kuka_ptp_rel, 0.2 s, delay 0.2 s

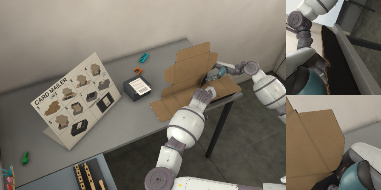R joints 67 14 -14 84 62 -61 31, 896 -33 46, -3 86 -51, 100 4 1, 7, tips 22 51 148, 30 80 153, 6 77 153. L joints 87 45 -62 108 56 -44 -37, 805 74 24, 64 2 -77, -11 99 -6, 66, tips 21 -15 154, 30 -101 155, 5 -101 154. Torso joints 362. Base. Camera 91 745 1081, 61 -27 -75, -41 -91 0

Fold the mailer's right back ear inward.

R: PTP_REL {A1 -0.09, A2 0.41, A3 0.36, A4 -0.03, A5 0.17, A6 -0.04, A7 -0.09}
R: GRIP(49.4)
R: SET_thumb({thumb_x -0.6, thumb_y -15.2, thumb_z 2.1})
R: SET_index({index_x 0.0, index_y 11.7, index_z 0.6})
R: SET_middle({middle_x -0.4, middle_y 8.5, middle_z 0.9})
L: PTP_REL {A1 -0.03, A2 0.09, A3 0.01, A4 -0.05, A5 0.17, A6 0.14, A7 -0.14}
L: GRIP(66.4)
